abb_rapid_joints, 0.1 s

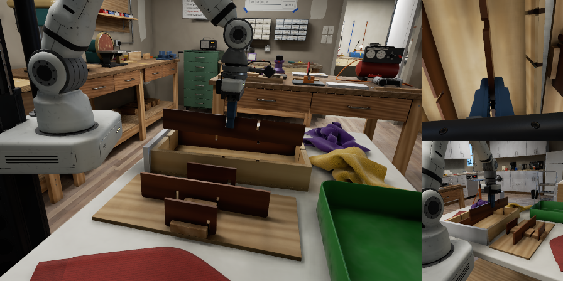R joints 10 24 113 0 45 6, 524 -73 135, -3 0 -100, -29 -96 1, 6. Torso joints 480. Camera 411 -771 345, 8 93 -35, 100 -8 3
MoveAbsJ [10.2,24.2,112.8,0.4,44.7,6.1], vmax, fine, tool0;
g_MoveTo 5.6;
Set_torso [480.4];

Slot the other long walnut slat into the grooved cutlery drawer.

MoveAbsJ [8.1,25.2,112.1,1.4,44.3,7.5], vmax, fine, tool0;
g_MoveTo 0.0;
